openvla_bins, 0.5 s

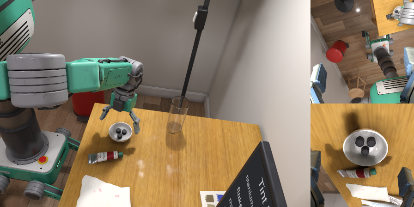R -126 78 898, -20 83 51, 92 34 -20, 116. L -51 -414 760, -11 69 71, -13 70 -70, 116. Base. Camera 769, 11 -69 -71

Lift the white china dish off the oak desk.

126 152 152 128 128 128 234 128 128 128 128 128 128 255 128 128 128
